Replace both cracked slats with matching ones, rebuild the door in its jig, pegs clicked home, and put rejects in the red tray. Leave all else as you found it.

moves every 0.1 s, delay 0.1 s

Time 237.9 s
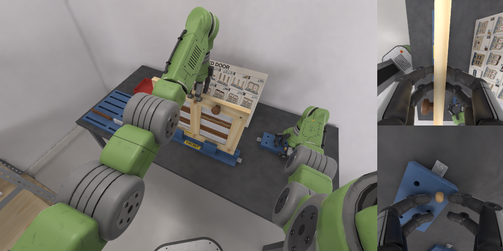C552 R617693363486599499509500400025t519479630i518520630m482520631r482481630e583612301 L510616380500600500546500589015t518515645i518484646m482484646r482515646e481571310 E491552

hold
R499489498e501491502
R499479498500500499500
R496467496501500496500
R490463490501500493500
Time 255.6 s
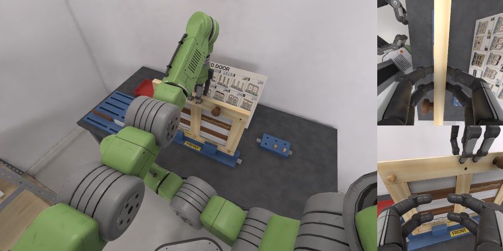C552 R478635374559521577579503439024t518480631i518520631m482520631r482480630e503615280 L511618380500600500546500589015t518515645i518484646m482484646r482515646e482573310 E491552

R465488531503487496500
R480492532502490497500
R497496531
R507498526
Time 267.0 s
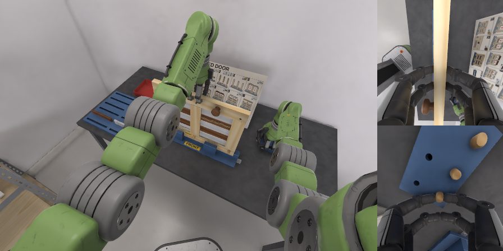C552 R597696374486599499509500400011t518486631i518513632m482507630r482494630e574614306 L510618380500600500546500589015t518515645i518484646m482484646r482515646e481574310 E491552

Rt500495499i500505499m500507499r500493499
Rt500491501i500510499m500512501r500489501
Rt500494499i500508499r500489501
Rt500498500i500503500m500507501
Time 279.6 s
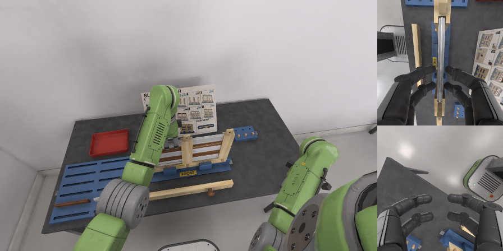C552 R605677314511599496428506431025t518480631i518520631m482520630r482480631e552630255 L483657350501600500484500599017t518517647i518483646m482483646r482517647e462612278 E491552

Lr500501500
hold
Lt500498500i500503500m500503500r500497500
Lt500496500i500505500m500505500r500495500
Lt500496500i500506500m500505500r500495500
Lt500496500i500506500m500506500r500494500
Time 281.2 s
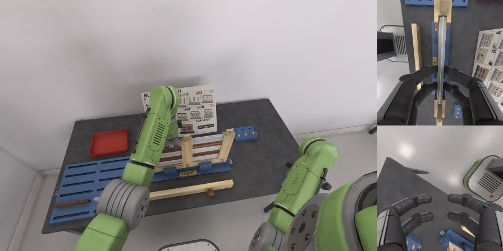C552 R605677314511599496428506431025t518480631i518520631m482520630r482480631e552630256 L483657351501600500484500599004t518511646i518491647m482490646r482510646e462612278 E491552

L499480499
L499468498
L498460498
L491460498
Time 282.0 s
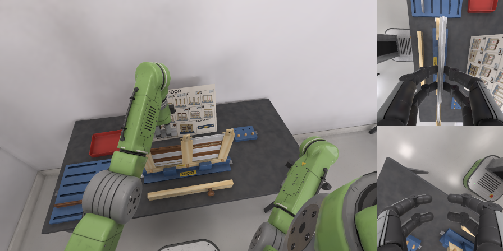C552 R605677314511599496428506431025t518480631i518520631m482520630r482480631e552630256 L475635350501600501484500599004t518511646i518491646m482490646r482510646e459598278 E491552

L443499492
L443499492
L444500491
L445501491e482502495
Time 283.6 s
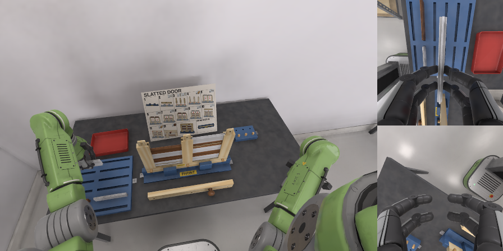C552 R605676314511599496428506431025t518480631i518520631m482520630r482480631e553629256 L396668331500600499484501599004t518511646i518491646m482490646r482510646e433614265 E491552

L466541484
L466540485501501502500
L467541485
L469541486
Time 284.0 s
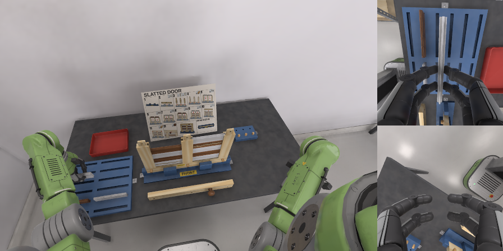C552 R605676314511599496428506431025t518480631i518520631m482520630r482480631e553629256 L381685325500600499484501599004t518511646i518491646m482490646r482510646e428620264 E491552

L472540487
L482537492
L491534496
L498527499
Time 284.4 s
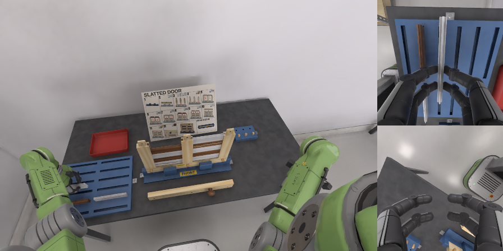C552 R606676314511599496428506431025t518480631i518520631m482520630r482480631e553629256 L370703320500600499485501599004t518511646i518491646m482490646r482510646e422624265 E491552

L500520499
L501510500
hold
hold
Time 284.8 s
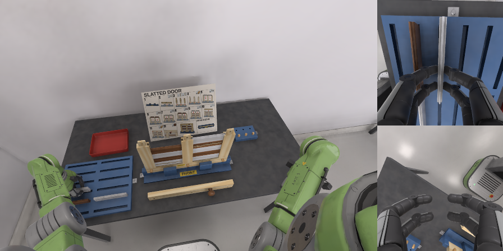C552 R606676314511599496428506431025t518480631i518520631m482520630r482480631e553629256 L369712319499600500485500599004t518511646i518491646m482490646r482510646e420626266 E491552

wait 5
L501499499
hold
hold
L501502499500499500500
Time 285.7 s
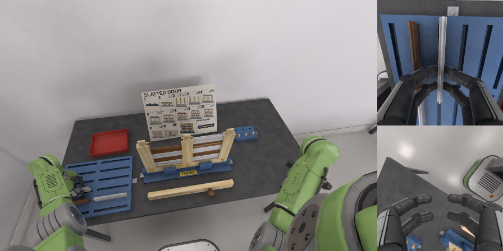C552 R606676314511599496428506431025t518480631i518520631m482520630r482480631e553629256 L369712320499600500485500599004t518511646i518491646m482490646r482510646e420626266 E491552

L502504499499498500500
L502506499
L501507500t500485492i500522489m500521489
L501506500
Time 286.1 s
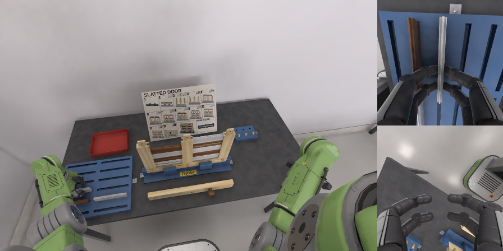C552 R605676314511599496428506431025t518480631i518520631m482520630r482480631e553629256 L370714320499600499483501598004t518511646i518491646m482490646r482510646e420626267 E491552

L500501499501500500500
L500499499
hold
hold
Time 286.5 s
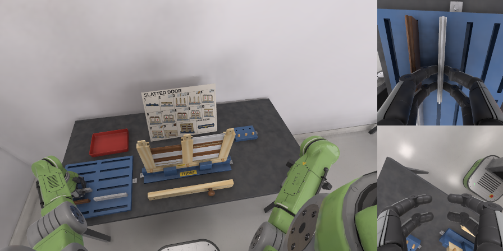C552 R606676314511599496428506431025t518480631i518520631m482520630r482480631e553629256 L370716320499600500483500598004t518511646i518491646m482490646r482510646e420626267 E491552

L500502499
L500505499t500489495i500517492m500516493r500483492
Lt500496499i500506498m500506498r500494498
Lt500501500i500499500m500499500r500501500
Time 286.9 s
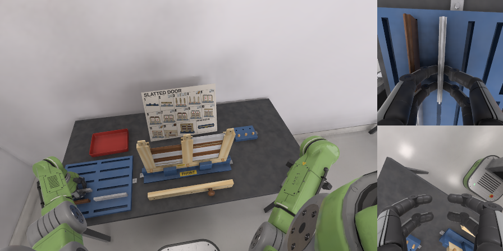C552 R605676314511599496428506431025t518480631i518520631m482520630r482480631e553629256 L370717320499600500483500598004t518511646i518491646m482490646r482510646e420626267 E491552

Lt500501500i500499500m500499500r500501500
Lt500501500i500498500m500499500r500502500
Lt500502500i500498500m500498500r500502500
Lt500505500i500494500m500494500r500506500
Lt500506500r500505500
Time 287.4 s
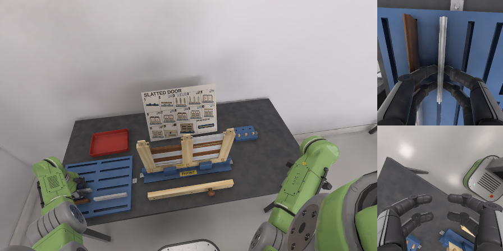C552 R605676314511599496428506431025t518480631i518520631m482520630r482480631e553629256 L370717320499600500483500598009t518514646i518488647m482488647r482513647e420626267 E491552

Lt500503500
hold
hold
hold
L500490500
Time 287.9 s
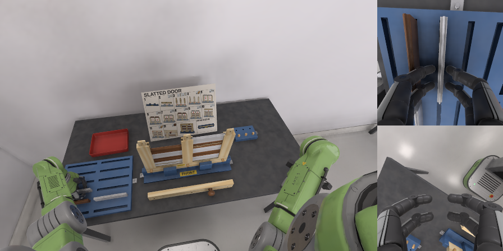C552 R605676314511599496428506431025t518480631i518520631m482520630r482480631e553629256 L370717320499600500483500598019t518518646i518483647m482482647r482518647e420627267 E491552

L501479500
L504466501
L510458502
L520455507
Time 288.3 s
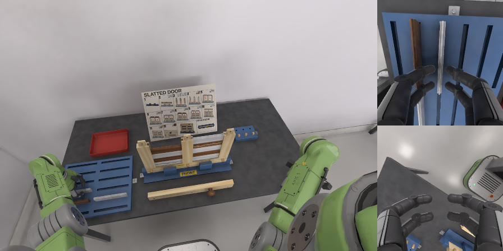C552 R606676314512599496428506431025t518480631i518520631m482520630r482480631e553629256 L370709320499600500483500598019t518518646i518483647m482482647r482518647e422626265 E491552

L530456511
L536458514
L537458515
L538459515
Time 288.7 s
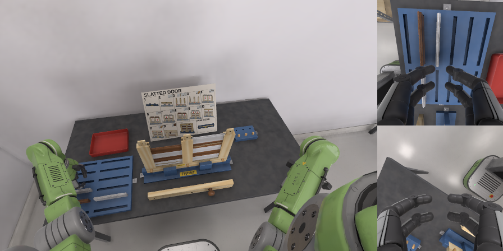C552 R605676314512599496428506431025t518480631i518520631m482520630r482480631e553629256 L381691324498600500483499598019t518518646i518483647m482482647r482518647e429623263 E491552

L538458515
L537458515
L537458515
L537459515
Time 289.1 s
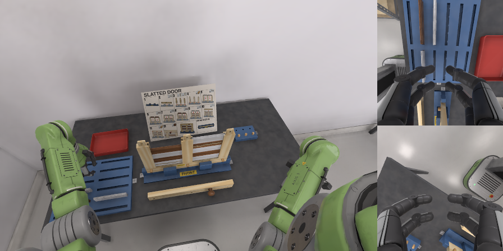C552 R605676314511599496428506431025t518480631i518520631m482520630r482480631e553629256 L397673331498600500483499598019t518518646i518483647m482482647r482518647e435618264 E491552

L538459514
L538458514499501499500
L538459514
L541461515
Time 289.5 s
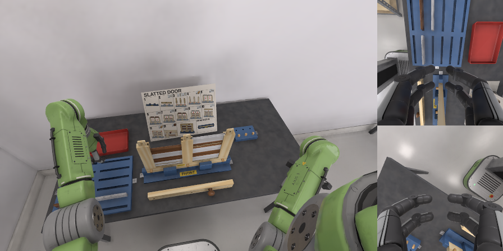C552 R605677314511599496428506431025t518480631i518520631m482520630r482480631e553629256 L412656337499600500483500599019t518518646i518483647m482482647r482518647e439611267 E491552

L544466514
L549474512500500499500
L553481510
L555489509
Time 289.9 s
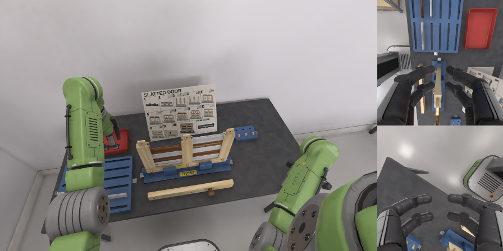C552 R605676314511599496428506431025t518480631i518520631m482520630r482480631e553629256 L431642343499600500483500599019t518518646i518483647m482482647r482518647e444602271 E491552

L556495508
L556499507
L557500506e520497509
L556500506e520494510
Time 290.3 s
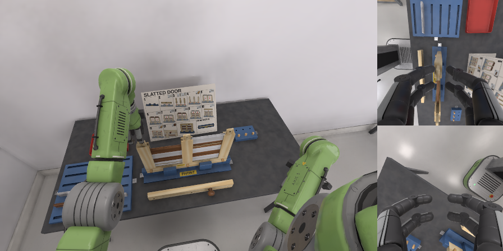C552 R605677314511599496428506431025t518480631i518520631m482520630r482480631e553629256 L455639347499600499483500599019t518518646i518483647m482482647r482518647e452601275 E491552

L555501506e521494510
L548510505e519502509
L539521504
L522535502
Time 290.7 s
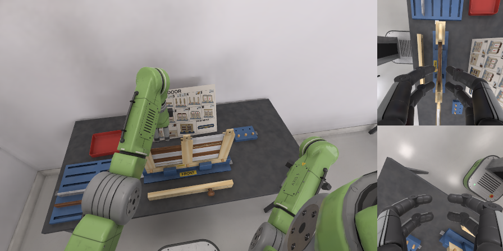C552 R605677314511599496428506431025t518480631i518520631m482520630r482480631e552629256 L477641350499600499484501599019t518518646i518483647m482482647r482518647e461600279 E491552

L506543501
L498544499
L497536498
L497527498501499499500
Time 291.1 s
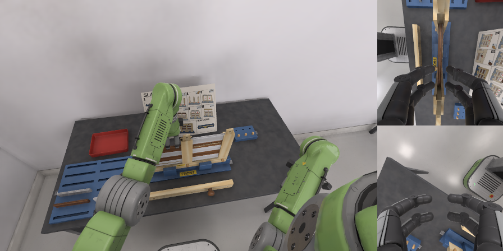C552 R605677314511599496428506431025t518480631i518520631m482520630r482480631e552629255 L483657351499600499484501599019t518518646i518483647m482482647r482518647e463609279 E491552

L498520499
L499511499
hold
L499500499
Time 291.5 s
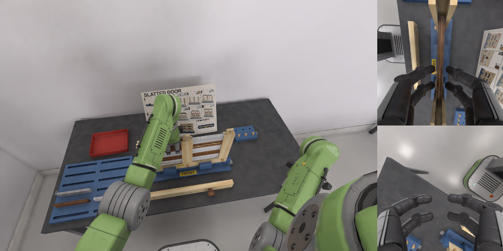C552 R605677314511599496428506431025t518480631i518520631m482520630r482480631e552629256 L483666351500600499483501598019t518518646i518483647m482482647r482518647e463614278 E491552

hold
hold
L498499499
Lt500498500i500504500m500503500r500496500
Lt500495500i500506500m500505500r500494500
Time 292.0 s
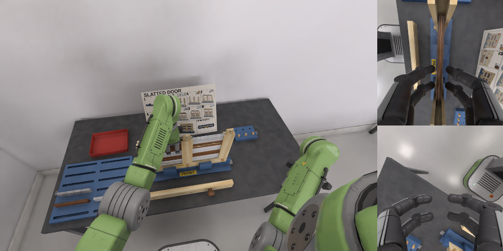C552 R605677314511599496428506431025t518480631i518520631m482520630r482480631e552629256 L483666351500600500483500598019t518518646i518483647m482482647r482518647e462615278 E491552

Lm500505500
Lt500495501i500506500m500506500r500494500
Lt500495501i500506500m500506500r500494500
Lt500495500i500504500m500506500r500494500
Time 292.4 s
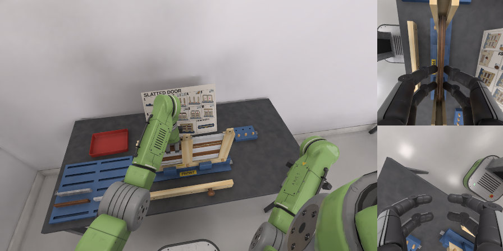C552 R605677314511599496428506431025t518480631i518520631m482520630r482480631e552629256 L483666351500600500483500598008t518513647i518488647m482488647r482512647e462615278 E491552

Lt500496498i500507497m500506497r500494497
Lt500491495i500516492m500514493r500486493
Lt500485492i500524487m500522488r500478488
Lt500484492i500524487m500523488r500476488
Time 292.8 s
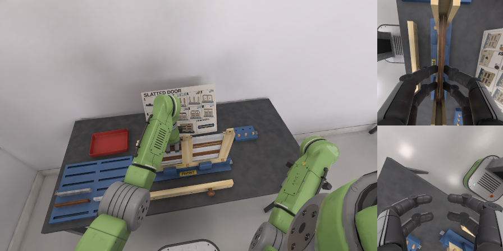C552 R605677314511599496428506431025t518480631i518520631m482520630r482480631e552629256 L483666351500600500483500598004t518511647i518490647m482490646r482510647e462615278 E491552

Lr500477488
hold
L499498498
L499490498
L499480499
L499467499
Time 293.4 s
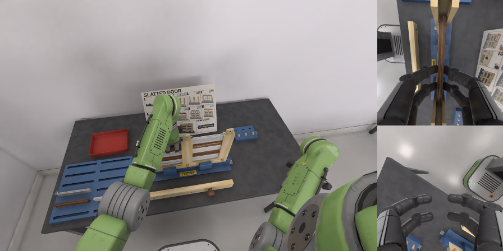C552 R605677314511599496428506431025t518480631i518520631m482520630r482480631e552629256 L483665351500600500483500598004t518510646i518490647m482490646r482510647e462614278 E491552

L499459499
L499454499
L498454499
L491458498
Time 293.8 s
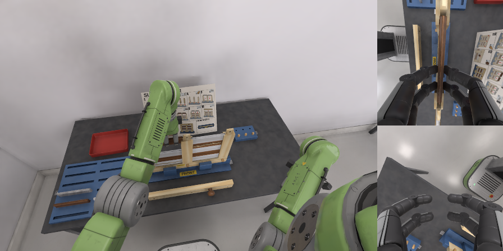C552 R605677314511599496428506431025t518480631i518520631m482520630r482480631e553629256 L483649351500600500483500598004t518510646i518490647m482490646r482510647e463606279 E491552

Re500501500 L481465496e493471499
L464479494
L450492492
L443500490499501500500
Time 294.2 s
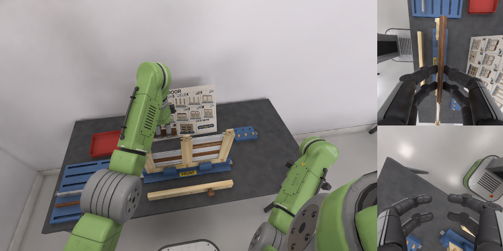C552 R605678314511599496428506431025t518480631i518520631m482520630r482480631e552630256 L475636350500600500483500598004t518510646i518490647m482490646r482510647e459597278 E491552

L442499491e479502490
L442499491e480504493
Re500500501 L444500491e481507496
L444501491
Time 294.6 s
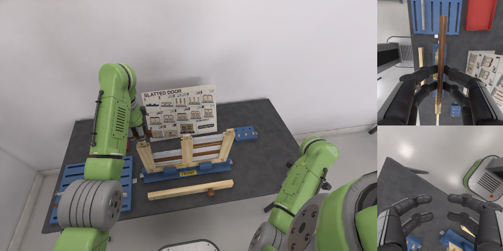C552 R605677314511599496428506431025t518480631i518520631m482520630r482480631e553630256 L451635347501600500484500599004t518510646i518490647m482490646r482510647e451597274 E491552

L445507490
L451518488
L458530486
L470542485
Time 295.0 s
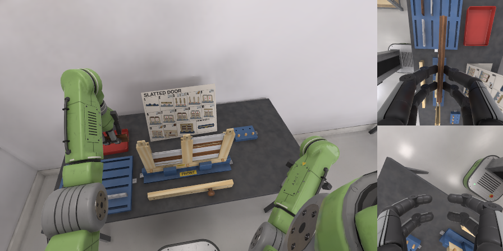C552 R605677314511599496428506431025t518480631i518520631m482520630r482480631e553629256 L429638343501600500484501599004t518510646i518490647m482490646r482510647e443600271 E491552

Re500499500 L481549486501500501500e497530485
L488553486
L491554485
L492553486
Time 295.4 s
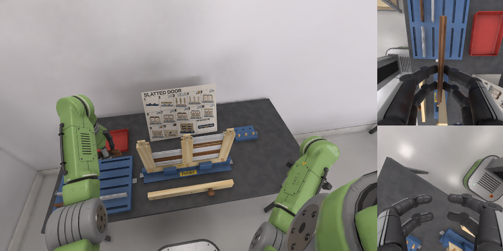C552 R605676314511599496428506431025t518480631i518520631m482520630r482480631e553629256 L419658337500600500484500599004t518510646i518490647m482490646r482510646e441611265 E491552

L492554486
L491554486
L492554486
L493552487
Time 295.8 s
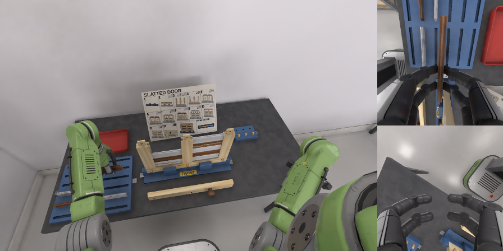C552 R605676314511599496428506431025t518480631i518520631m482520630r482480631e553629256 L415681332500600499484501599004t518510646i518490647m482490646r482510646e441623260 E491552

L493550488
L496544492
L498538496
L499530498
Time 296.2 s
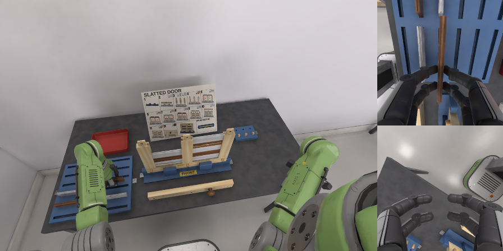C552 R605676314511599496428506431025t518480631i518520631m482520630r482480631e553629256 L412702327500600499484501599004t518510646i518490647m482490646r482510646e441630257 E491552

L500521499
L500510500
hold
hold
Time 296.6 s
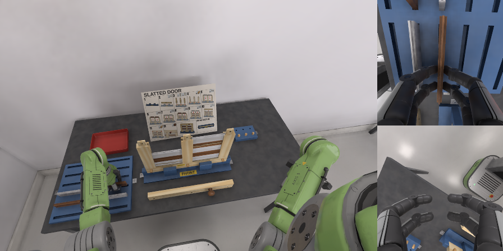C552 R605676314511599496428506431025t518480631i518520631m482520630r482480631e553629256 L412712327500600500484500599004t518510646i518490647m482490646r482510646e441632257 E491552

hold
L501501499500500501500
L502504499500499501500
L502507499
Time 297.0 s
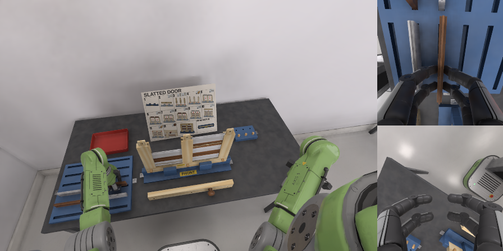C552 R605676314511599496428506431025t518480631i518520631m482520630r482480631e553629256 L412712327499600500484500599004t518510646i518490647m482490646r482510646e441633257 E491552

L501507499
L500505499
hold
hold
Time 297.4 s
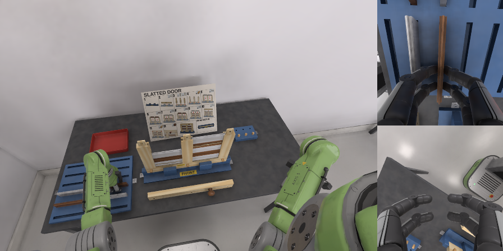C552 R605676314511599496428506431025t518480631i518520631m482520630r482480631e553629256 L413715327499600500483500599004t518510646i518490647m482490646r482510646e441633258 E491552

hold
L500502500
L500504500t500488494i500518491m500517492r500483491
L500504499t500496499i500506498m500506498r500494498
Lt500501500i500499500m500499500r500501500
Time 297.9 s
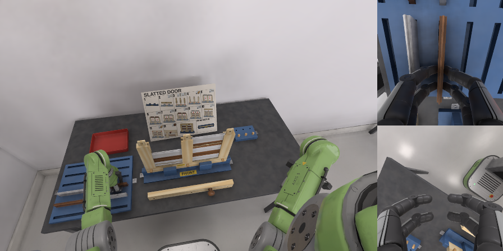C552 R605676314511599496428506431025t518480631i518520631m482520630r482480631e553629256 L413716327499600500483500599004t518510646i518490647m482490646r482510646e441633258 E491552

Lt500501500i500499500m500499500r500501500
L500499499t500502500i500499500m500498500r500501500
Lt500502500i500498500m500498500r500502500
Lt500505499i500493499m500495499r500506499
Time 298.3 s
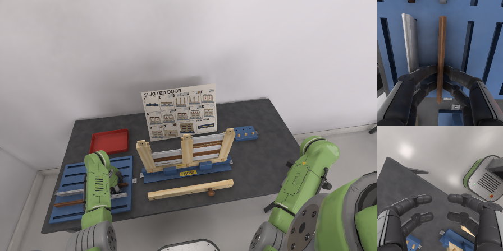C552 R605676314511599496428506431025t518480631i518520631m482520630r482480631e553629256 L413717327499600500483500599009t518513647i518488647m482487647r482512647e441633258 E491552

Lt500505500m500495500
Lt500503500i500495500r500504500
Li500498500
hold
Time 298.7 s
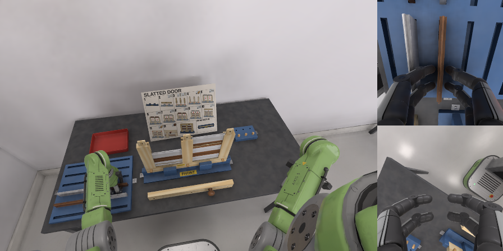C552 R605676314511599496428506431025t518480631i518520631m482520630r482480631e553629256 L413717327499600500483500599020t518518647i518482647m482482647r482518647e441633258 E491552

hold
L500490499
L500479499
L501466501
L502458502
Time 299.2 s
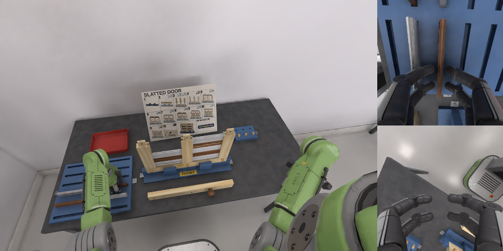C552 R605676314511599496428506431025t518480631i518520631m482520630r482480631e553629256 L413713327499600500483500599020t518518647i518482647m482482647r482518647e442633257 E491552

L506451506
L510448510499500500500
L511446513
L512445514
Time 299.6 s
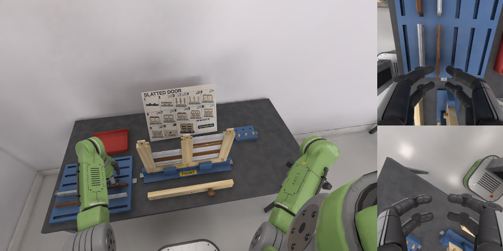C552 R605676314511599496428506431025t518480631i518520631m482520630r482480631e553629256 L415693330498600501483499598020t518518647i518482647m482482647r482518647e442628257 E491552

L512445514
L512445513
L512445513
L513446513
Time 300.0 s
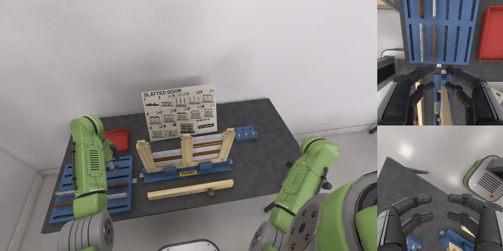C552 R605676314511599496428506431025t518480631i518520631m482520630r482480631e553629256 L420670335498600500483499598020t518518647i518482647m482482647r482518647e442620262 E491552

L516446514499500499500
L521449514
L531457513
L542467512
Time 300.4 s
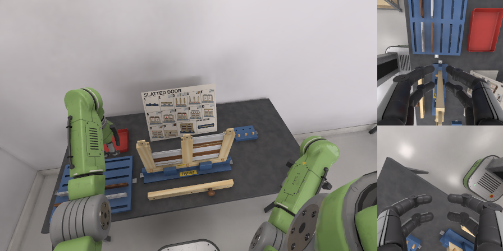C552 R605676314511599496428506431025t518480631i518520631m482520630r482480631e553629256 L427648341499600500483500598020t518518647i518482647m482482647r482518647e443607269 E491552

L550480510
L554491508
L556498506
L556499506e519497507
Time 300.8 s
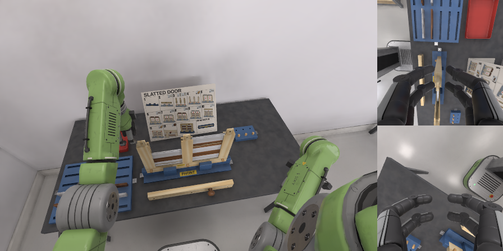C552 R605676314511599496428506431025t518480631i518520631m482520630r482480631e553629256 L447639346499600499483501598020t518518647i518482647m482482647r482518647e449601274 E491552

L556500507e520495509
L555501507e520494510
L551507506e519497510
L544515505e517503506
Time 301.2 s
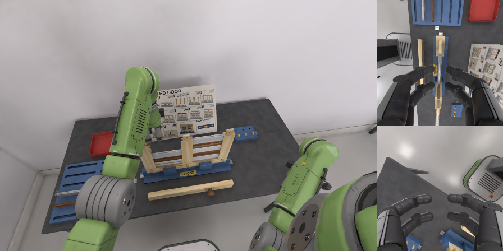C552 R605677314511599496428506431025t518480631i518520631m482520630r482480631e553629256 L471640349498600499483501598020t518518647i518482647m482482647r482518647e458600278 E491552

L526533502
L508547500
L499554499
L497551499
